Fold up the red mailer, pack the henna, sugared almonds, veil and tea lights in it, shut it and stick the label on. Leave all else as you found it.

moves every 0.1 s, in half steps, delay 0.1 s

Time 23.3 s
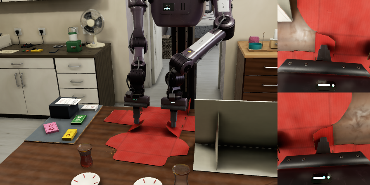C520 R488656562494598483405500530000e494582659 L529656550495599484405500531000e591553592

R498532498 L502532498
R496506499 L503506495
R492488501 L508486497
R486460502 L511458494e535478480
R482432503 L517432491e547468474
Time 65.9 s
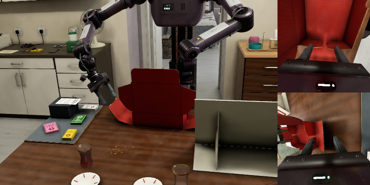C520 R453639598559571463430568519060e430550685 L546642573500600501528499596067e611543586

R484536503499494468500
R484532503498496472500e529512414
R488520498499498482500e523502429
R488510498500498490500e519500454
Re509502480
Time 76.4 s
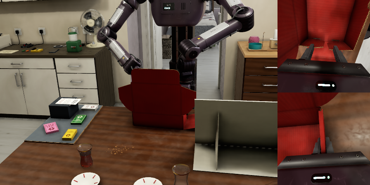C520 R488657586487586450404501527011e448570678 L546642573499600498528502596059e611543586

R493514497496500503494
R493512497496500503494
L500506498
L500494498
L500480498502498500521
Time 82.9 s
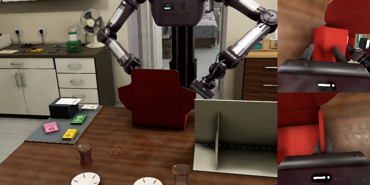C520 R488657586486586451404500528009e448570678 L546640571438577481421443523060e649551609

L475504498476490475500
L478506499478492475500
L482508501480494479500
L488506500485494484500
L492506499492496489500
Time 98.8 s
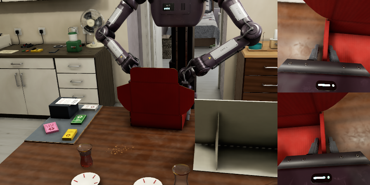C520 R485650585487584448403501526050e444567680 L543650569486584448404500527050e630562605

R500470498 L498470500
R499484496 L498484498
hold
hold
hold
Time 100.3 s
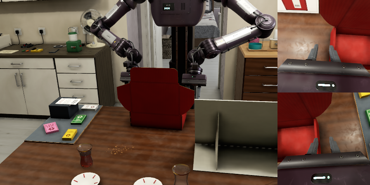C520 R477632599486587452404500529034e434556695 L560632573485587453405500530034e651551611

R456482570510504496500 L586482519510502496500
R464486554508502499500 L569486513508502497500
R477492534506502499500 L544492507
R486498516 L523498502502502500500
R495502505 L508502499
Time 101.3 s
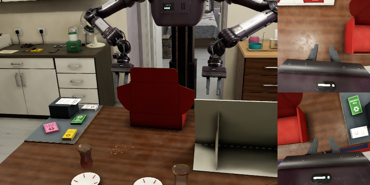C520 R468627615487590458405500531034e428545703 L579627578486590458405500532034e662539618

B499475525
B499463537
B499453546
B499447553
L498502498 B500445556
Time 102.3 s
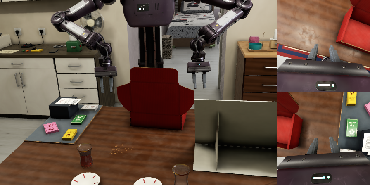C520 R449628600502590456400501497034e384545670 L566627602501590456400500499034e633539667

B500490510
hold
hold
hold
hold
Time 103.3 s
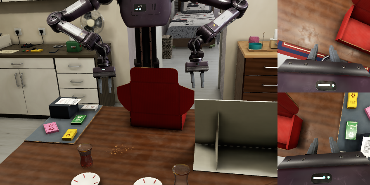C520 R450627600502590456400500497034e382545668 L567627603501590456400500498034e631539669

R472506486502496500540
R448510476502492502540
R426512467502488502540
R413514461504484501540
R406516458504484501529
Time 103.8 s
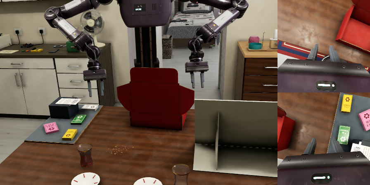C520 R433630593505591459401500487061e379536670 L567627603501590456400500498034e631539669

R404518458504484501500
R404518458504484501500
R404518458504484501500
R404518458504484501500
R407524460504484501500
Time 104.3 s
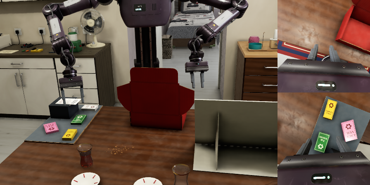C520 R404635581511593464405500470076e378534668 L567627603501590456400500498034e631539669

R409528460504486501500
R413530463504486501500
R422530466504486501500
R443524475502490502500
R467516485502496502500
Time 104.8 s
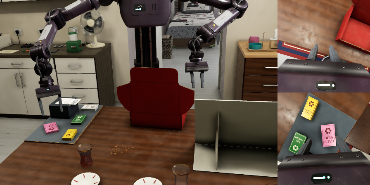C520 R385642573515594468409501459076e383542660 L566627603501590456400500498034e631539669

R485508494
R495502497500500502500
hold
R500502498
R500504498
R501512496
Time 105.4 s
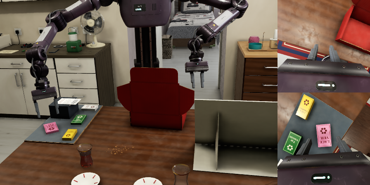C520 R383642572514594469409500459076e384543658 L567627603501590456400500498034e631539669

R503524493
R504540489
R508552485
R506550487
R504540489
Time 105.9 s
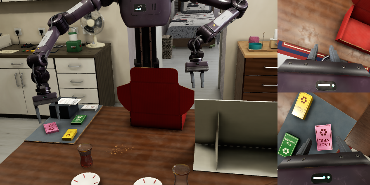C520 R384652570515594469409500459076e390549652 L567627603501590456400500498034e631539669

R503528491
R503520493
R501512496
R502506498500498500500
hold
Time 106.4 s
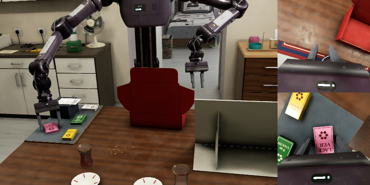C520 R384657569514594469409500458076e393552650 L567627603501590456400500498034e631539669

R500502498500500500497
hold
hold
R502502498500500500497
hold
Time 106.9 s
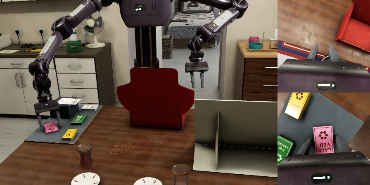C520 R384657569515594469409500458070e393552650 L567627603501590456400500498034e631539669

R500502498500500502497
hold
R500502498502500500497
hold
R502502498500500500497
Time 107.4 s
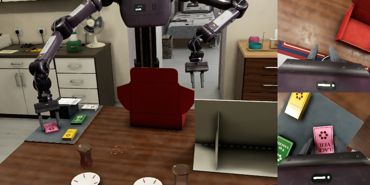C520 R384657569514594469409500458064e393552649 L567627603501590456400500498034e631539669

hold
R500502500500500500497
hold
R502502498500500500497
hold
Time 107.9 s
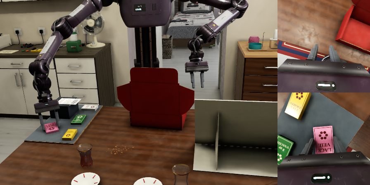C520 R384657569514594469409500458058e393552650 L567627603501590456400500498034e631539669

hold
hold
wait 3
R500488498
R502472498
R514460500500502500500
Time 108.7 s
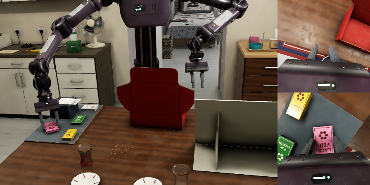C520 R384654569514594469409500458057e391550651 L567627603501590456400500498034e631539669

R534454499500504500500
R563460502500508500500e474476528
R587466502500512500500
R598468505500514500500
R602468504500514500500
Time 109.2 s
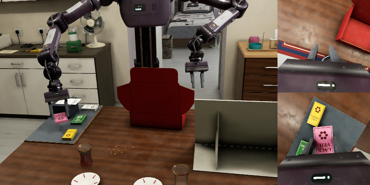C520 R403643570511594467406499466057e386546658 L567627603501590456400500498034e631539669

R602468506502514500500
R601470508502514498500
R600478519500514498500
R598486533500514500500
R593492548500514500500
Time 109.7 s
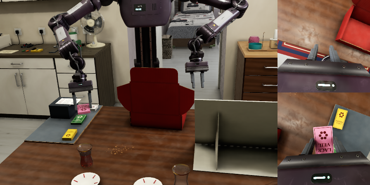C520 R431635575507594466402500480057e387549659 L567627603501590456400500498034e631539669

R588498557500514500500e507514505
R587504561502514500500
R588502557500512500500
R590504555500512500500
R593504548500514500500
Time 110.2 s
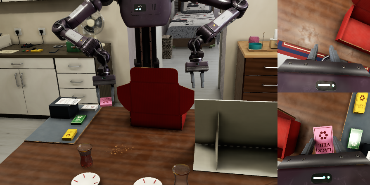C520 R456635592502594466400500493057e392557659 L567627603501590456400500498034e631539669

R597502525502516500500
R602502502502516500500
R604502479500514500500
R602504466500514500500
R599502462500514500500e607538461
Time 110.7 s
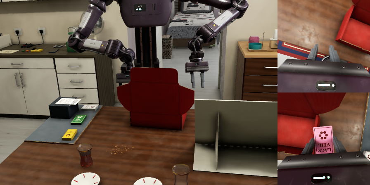C520 R486635590497594466400500509057e417575652 L567628603501590456400500498034e631539669

R600502464500512500500e603522459
R602502464500512500500e599512462
R600502464500514500500e595500461
R597502462500514498500
R596506465500514498500
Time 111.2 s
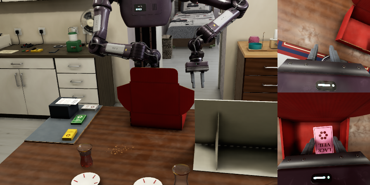C520 R514635580492594467403500522057e445576640 L567628603501590456400500498034e631539669

R577526472500510500500
R553548479500506500500
R526570488500504498500
R507582493
R495574495
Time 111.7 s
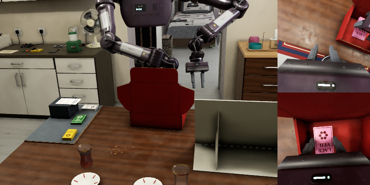C520 R525649577490594468404499527057e458571632 L567628603501590456400500498034e631539669

R495554497
R498538498e505496495
R498528500500500498514e505496495
R498516498
hold
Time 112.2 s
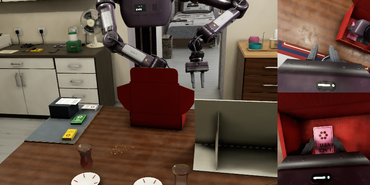C520 R525659576491594467404500527057e461570632 L567627603501590456400500498034e631539669

hold
hold
hold
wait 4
R498502498 L496500499
hold
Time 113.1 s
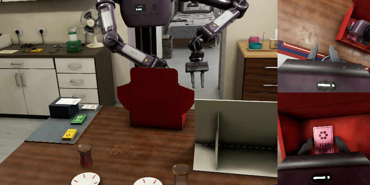C520 R525659576491594467404500527071e460570632 L567627603501590456400500498034e631539669

L497500496
L497500496
hold
R498500498
R498488498
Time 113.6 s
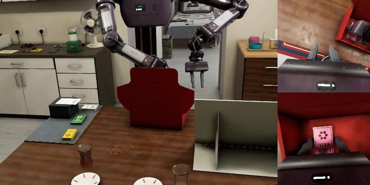C520 R525658576491594467404500527071e460570632 L566627603501590456400500498034e631539669

R498472498
R500446498
R498424500500500500497
R490420504500504500500
R475434508500510502500
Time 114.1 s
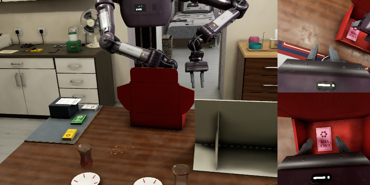C520 R524642577491594467404501528071e455572634 L566627603501590456400500498034e631539669

R452458518500520502500
R430482529500530500500
R415496536500536500497
R411500538500538502500
R413500540500538502500
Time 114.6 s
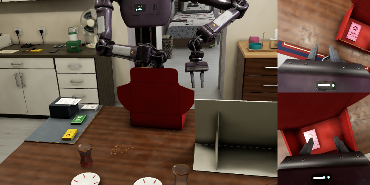C520 R503635587481594472417500556065e447582649 L566627603501590456400500498034e631539669

R415500540500538500500e477524571
R413502538502538500500e479520570
R415502536502536502500e475516571
R413502538500536502497e472510567
R413502538500538500500
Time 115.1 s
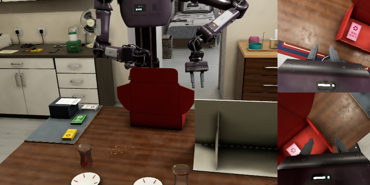C520 R479635598472594480443500582065e440587669 L566627603501590456400500498034e631539669

R415504538500538500500
R417504537500536502500
R415504538500536502500
R415508538500538500500
R417512537500538500500e485492557
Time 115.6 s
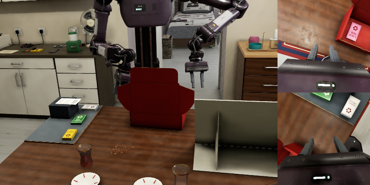C520 R455636609467594491476500597062e433586686 L566627603501590456400500498034e631539669

R417516537500536500500e488490553
R417520537500536500500
R417522537502536502500
R420522535502536502500
R428522532500532500500
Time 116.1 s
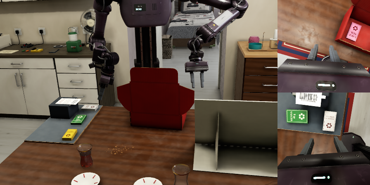C520 R435640619466594503507500600062e430583699 L566627603501590456400500498034e631539669

R445516523500524500500
R466510514500516500500
R485506506
hold
hold
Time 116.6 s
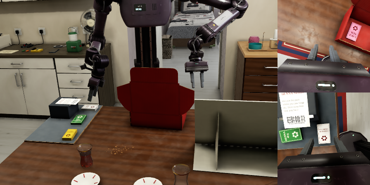C520 R426642623467594507520500598062e430582703 L566627603501590456400500498034e631539669

hold
hold
hold
R502502498
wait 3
R497512496500500500505
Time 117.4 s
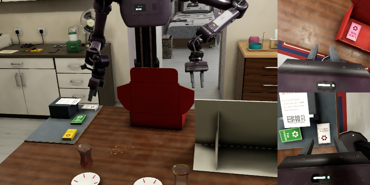C520 R427642623467594507520500598062e430582703 L566627603501590456400500498034e631539669

R491524497
R486540500
R482552501
R484548499
R488538498
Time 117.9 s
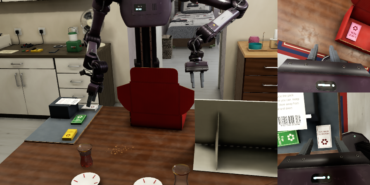C520 R423654623467594507520500598067e421579700 L566627603501590456400500498034e631539669

R492528501
R494520501
R498512498
hold
R500502498
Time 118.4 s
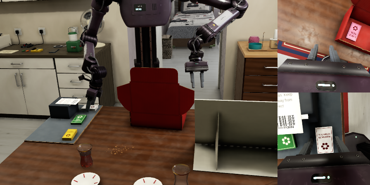C520 R422657624467594507520500598067e418578698 L566627603501590456400500498034e631539669

R500502500500500500497
hold
R500502498
hold
R500502498500500500497
hold
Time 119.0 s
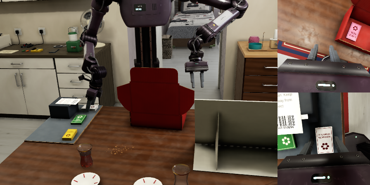C520 R422657624467594507520500598061e418578698 L566627603501590456400500498034e631539669

R500502498500500500497
hold
R500502498500500500497
hold
R500502498500500500497
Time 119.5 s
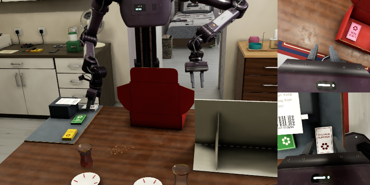C520 R422657624467594506520500598055e417578698 L566627603501590456400500498034e631539669

hold
R500502498502500500497
hold
R500502498500500500497
hold
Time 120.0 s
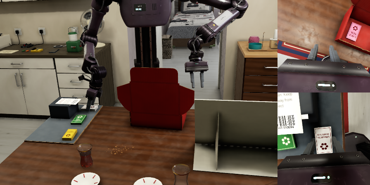C520 R422657624467594507520500598049e418578698 L566627603501590456400500498034e631539669

hold
hold
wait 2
R500488498
R502474498
R511460494500494500500
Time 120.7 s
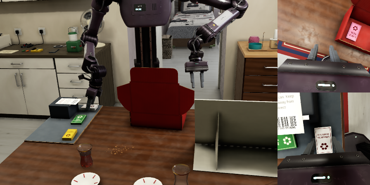C520 R422654624467594507520500598049e420579700 L566627603501590456400500498034e631539669

R522452488500488500500
R539454478500478502500
R554462469500468502500
R559466466500466500500
R562466468502466500500
